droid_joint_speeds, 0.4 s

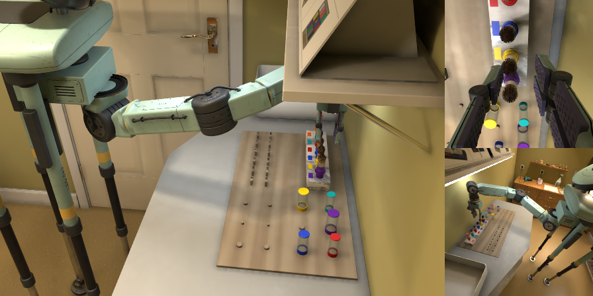R joints 24 107 -87 63 -76 100 -51, 846 91 157, 0 0 -100, 100 2 0, 36. Torso joints 588. Base. Camera 735 -1012 868, -15 81 -57, 99 16 -3

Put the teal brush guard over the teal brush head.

[0.38, -0.06, 0.00, 0.01, -0.06, -0.03, -0.38, 0.70, 0.000, 0.000, 0.000, 0.000]
